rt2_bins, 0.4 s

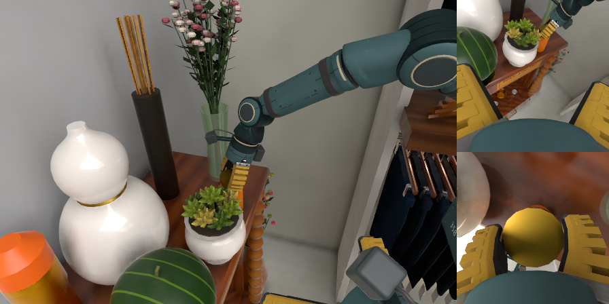R 710 -84 110, 31 20 -93, 55 -84 0, 56. L 478 263 306, 63 -68 -37, -70 -71 11, 87. Camera 496 458 594, 30 -76 -57, -94 -34 -5

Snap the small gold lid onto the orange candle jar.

0 128 128 119 128 128 128 120 128 128 128 128 128 128 1
